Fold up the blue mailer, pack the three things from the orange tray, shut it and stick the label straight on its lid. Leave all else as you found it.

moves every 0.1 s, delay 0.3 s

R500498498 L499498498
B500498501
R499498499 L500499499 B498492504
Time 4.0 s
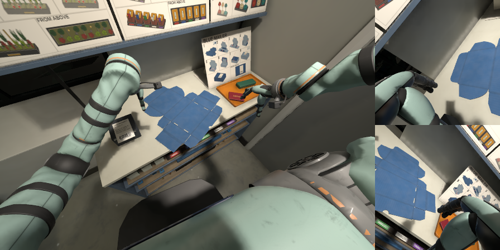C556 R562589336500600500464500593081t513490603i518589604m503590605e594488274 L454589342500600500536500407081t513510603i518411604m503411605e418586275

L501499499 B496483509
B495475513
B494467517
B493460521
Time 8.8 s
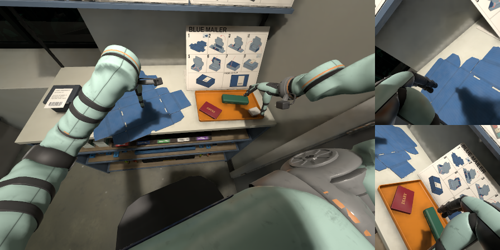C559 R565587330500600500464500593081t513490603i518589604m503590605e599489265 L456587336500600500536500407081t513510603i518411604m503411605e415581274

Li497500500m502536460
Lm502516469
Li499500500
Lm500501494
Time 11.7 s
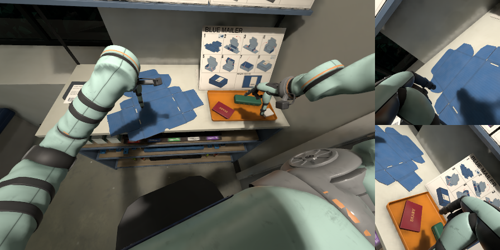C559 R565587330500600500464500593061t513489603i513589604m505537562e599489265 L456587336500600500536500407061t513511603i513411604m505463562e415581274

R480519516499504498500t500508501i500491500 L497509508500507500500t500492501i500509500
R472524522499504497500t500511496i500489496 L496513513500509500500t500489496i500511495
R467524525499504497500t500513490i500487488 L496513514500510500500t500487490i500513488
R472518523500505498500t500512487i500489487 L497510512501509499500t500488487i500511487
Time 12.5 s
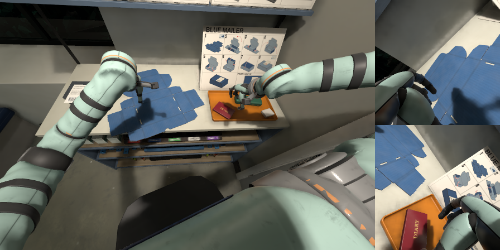C560 R552599341504600497471504596035t513506596i513571595m505537562e614520286 L456594342500600499521499402035t513494596i513429595m505463562e413582272

R459513528499504497500t500508498i501493498m500500498 L494514517500510500500t500492498i501507499m500500498
R458512529499504497500t500500498i500501498m500501500 L495514518500510499500t500499497i500500499m500499500
R459511528500505498500t500503499i500497498 L497513518501510499500t500501498
R460509527500505498500t500497498i499504499 L498513517501511500500
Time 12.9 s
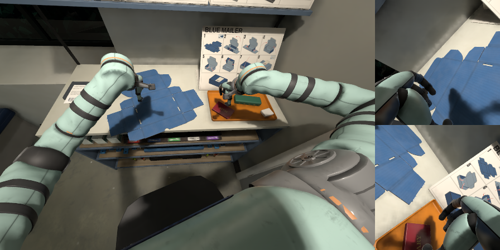C559 R541605350506600495478506597030t513509593i513567593m505536562e611555298 L454598348499600500510500401030t513491593i513432592m505464562e410581273

R460507527500505497500t500498499m500500501 L497513517501511500500m500500501
R459507528500505497500 L496514518501512499500
R460508529500505498500 L496517518500513499500
R461510530499506497500 L496521518500514500500
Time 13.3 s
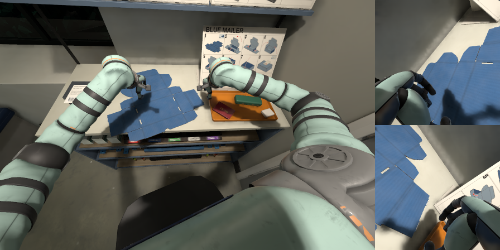C560 R524610363509599492485509598026t513513591i513565591m505537562e592570312 L453605356499600500494499400029t513489591i513433591m505463562e412580273

R466511527499507497500 L498522517501516500500
R474511523500507497500 L498524513501517500500
R484509515500506498500 L499518507501513500500
R494504505501503499500 L500507502501506500500
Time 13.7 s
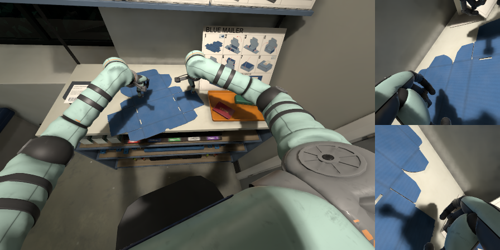C560 R507615377513598488494513599030t513510591i513568591m505537563e568574322 L452613365499600499475499403029t513489591i513432591m505463562e416577276

R500499500
hold
hold
hold
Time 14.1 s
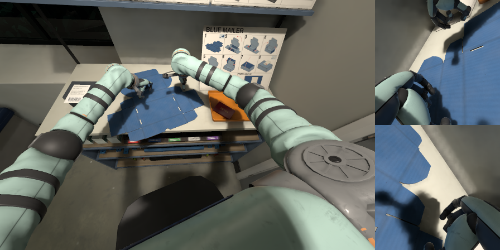C560 R500619384516598485502514599030t513510591i513568591m505537563e555574324 L451621370499600500457500410029t513489591i513432591m505463562e421576278

hold
R499497498 L500497497
hold
L499498497
hold
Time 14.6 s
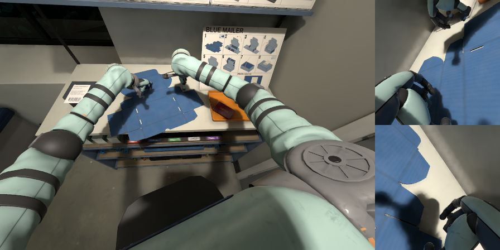C560 R499619384516598486502513599030t513510591i513568591m505537563e555574324 L451621370499600500457500410029t513489591i513432591m505463562e421576278

hold
hold
Le498493503
Le494487505
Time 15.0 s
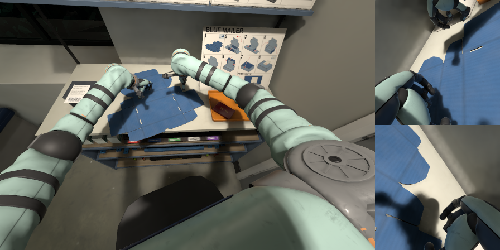C560 R499619384516598486502513599030t513510591i513568591m505537563e554574324 L451621369499600500457500410029t513489591i513432591m505463562e420576278

L500497498500501500500e493484505
Le494484505
Le497487504
hold
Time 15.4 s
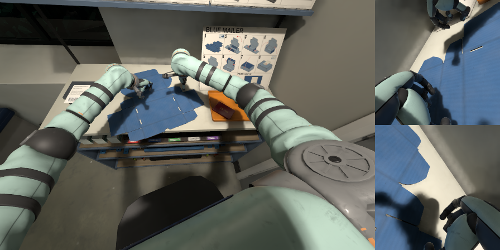C560 R499619384516598486502513599030t513510591i513568591m505537563e554574324 L451621369499600500457500410029t513489591i513432591m505463562e418574279

hold
R500510498 L500507498
R499521499 L500516499
R498522499 L500517499
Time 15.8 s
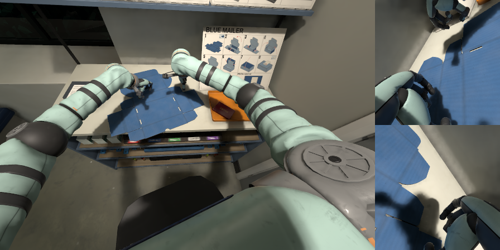C560 R499619384516598486502513599030t513510591i513568591m505537563e554574324 L451621369499600500457500410029t513489591i513432591m505463562e416569280

R499518498 L500515499
R499514498 L500512498
R499509498 L500508497
R499504498
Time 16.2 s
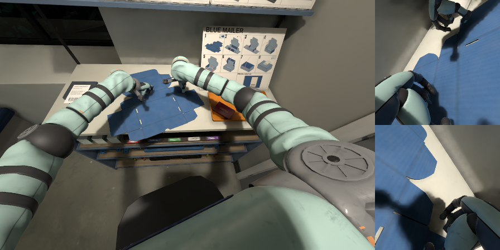C560 R499627384516598486502514599030t513510591i513568591m505537563e553576323 L451628370499600500457500410029t513489591i513432591m505463562e418571280

R499504498i500500502 L499504498
Ri500500502 Li500500501
hold
R499503498i500500503
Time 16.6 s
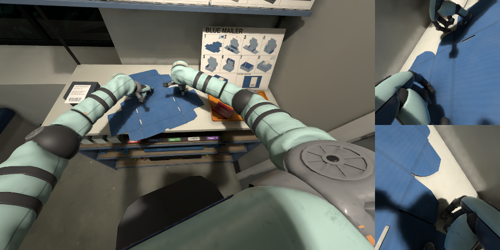C559 R498630385516598487502513599030t513510591i513568590m505537563e552578323 L451630370499600500457500410028t512488590i513432591m505463562e420572281

R495500496i500501503
R492497494498500502500 L498503498t501502500
R494496495493500511500i500501502
R499496498489500521500
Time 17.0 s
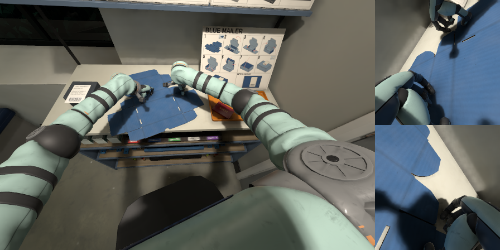C559 R498630385515598488502512599030t513510591i513568590m505537563e551578323 L451630371499600500457500410029t512489590i513432591m505463562e421572281

R501496499488500526500 Li499499501
R501496499488500526500i500499501 Lt500502500
R500496499488499524500i500498500
R500495500489499522500i501497500 Li499498501
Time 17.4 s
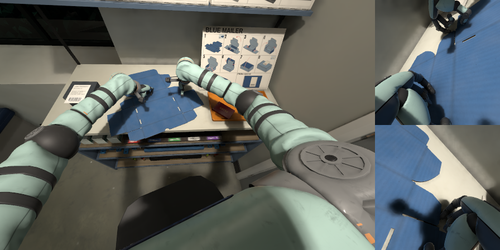C559 R496629383494597477499523597031t513510591i513570592m505537563e555579322 L451630370499600500457500410029t513489590i513433591m505463562e420572281

R499493500493500515500i501496499 Lt501501500
R498490499497500508500
R495487497i501496499
R493485496i501496499 Lt502500500i499497501
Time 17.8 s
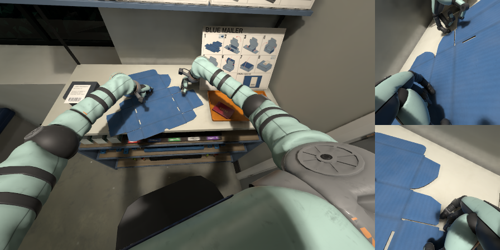C559 R496627383463585462488536593031t513510591i512570593m505537563e562581320 L450630370499600500457500410030t512490591i513433591m505463562e420572280

R490483494
R487483492i501496500
R481485489501496501500
R476488487503492501500
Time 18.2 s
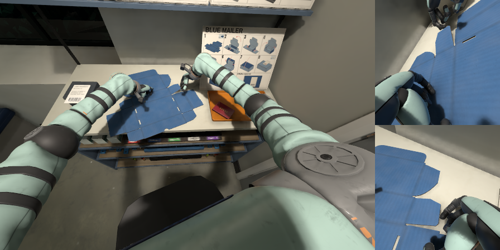C559 R494621382459583462487536592030t513510591i513569591m505537563e563581320 L450630370499600500457500410030t512490591i513433591m505463562e420572280

R474494485505487500500i500498502 Li499497502
R475500485507484499500i500500503
R476507486508483498500
R479507489509483497500i500501502 Lt503500500
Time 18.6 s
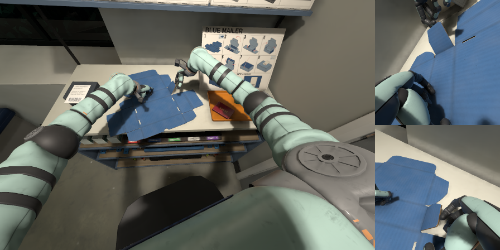C559 R487614379460584463480532593028t513510591i514565589m505537563e562579322 L450630370499600500457500410030t512490591i513432591m505463562e420572281

R481513490509483497500i499502501
R484517492509483497500
R488521494508485497500i499502500 Li499496501
R492517496506487497500 L500502498
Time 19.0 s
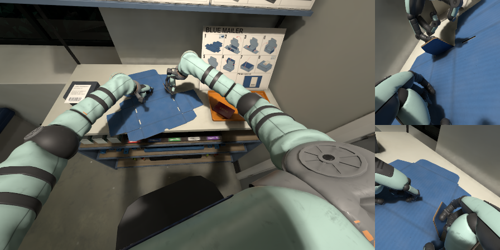C559 R478618374473590465457521588029t513510591i513566592m505537563e557581321 L451630370499600501456500410029t513490591i513432591m505463562e420572281

R498489499504493496500 L500495498
R502460501504498495500i500501499 L499486497499499500500
R503455500505497494500 L495478492498492500500t499500500i500499500
R501464498506494493500 L490476486497483500500t498500500i500502499
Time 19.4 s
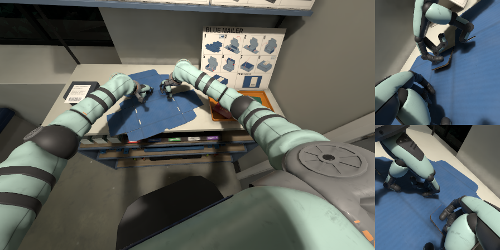C559 R473625372484594470440515579029t513510591i513568592m505537563e552583320 L451630370500600500457500410030t514489591i513432592m505463562e420572280

R498480497507491493500 L483480480495475500500i500503499e474488494
R496494497507489493500 L479483477494470500500
R495501498508488493500 L478485477493469501500
R494503499508487494500 L478487478493468501500i500501500
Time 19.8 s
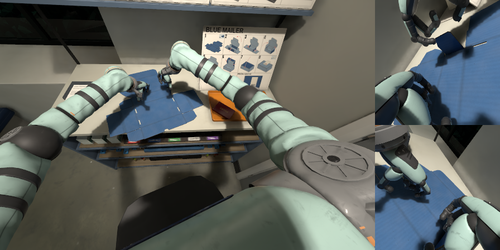C560 R474609372495597478436514576030t513510591i513568591m505537563e553575323 L447622366500600497473497404031t514489591i513430592m505463562e412570278

R492506500507485498500 L476491480494468503500
R489511501506482501500 L473495482494468505500
R486515502505480504500 L472499485494468506500
R484517504504479506500 L472502486495468507500
